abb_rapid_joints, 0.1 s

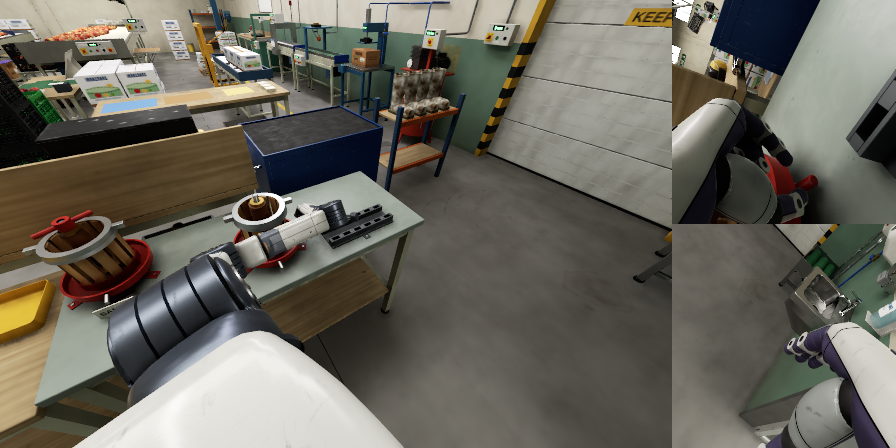R joints 112 67 -60 90 -96 106 -159, 491 -426 548, 0 0 -100, 100 0 0, 96, tips 15 -12 123, 21 106 124, 4 106 125, -13 107 122, -28 104 102. L joints 7 50 -8 92 -5 -97 64, 429 620 56, -30 35 -89, -37 -90 -23, 13, tips 16 -25 124, 16 -63 125, 6 -43 74, -10 -40 66, -22 -39 59. Torso joints 732. Head 50 43. Camera 105 63 649, 48 56 -68, 76 -65 0
T_ROB_R: MoveAbsJ [112.1,67.2,-60.1,90.4,-95.8,106.1,-159.2], vmax, fine, tool0;
T_ROB_R: g_MoveTo 96.0;
T_ROB_R: Set_thumb [14.9,-12.0,123.1];
T_ROB_R: Set_index [21.1,105.6,124.2];
T_ROB_R: Set_middle [3.9,106.3,125.3];
T_ROB_R: Set_ring [-12.5,106.7,121.6];
T_ROB_R: Set_little [-28.1,104.4,102.2];
T_ROB_L: MoveAbsJ [6.7,50.0,-8.1,91.9,-4.8,-97.4,64.1], vmax, fine, tool0;
T_ROB_L: g_MoveTo 13.4;
T_ROB_L: Set_thumb [15.6,-24.6,124.0];
T_ROB_L: Set_index [16.1,-63.0,124.5];
T_ROB_L: Set_middle [6.2,-43.1,73.9];
T_ROB_L: Set_ring [-9.7,-40.2,65.5];
T_ROB_L: Set_little [-21.6,-39.1,58.8];
Set_torso [731.7];
Set_head [49.6,42.5];

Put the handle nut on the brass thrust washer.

T_ROB_R: MoveAbsJ [112.0,67.3,-60.1,90.4,-95.8,106.1,-159.2], vmax, fine, tool0;
T_ROB_L: MoveAbsJ [6.2,49.3,-8.5,90.4,-6.1,-96.7,65.4], vmax, fine, tool0;
T_ROB_L: g_MoveTo 12.5;
T_ROB_L: Set_thumb [15.5,-27.8,123.2];
T_ROB_L: Set_index [15.6,-64.7,125.0];
T_ROB_L: Set_middle [6.1,-43.3,73.4];
T_ROB_L: Set_ring [-9.8,-40.8,65.7];
T_ROB_L: Set_little [-21.4,-39.2,58.5];
Set_head [49.5,42.5];
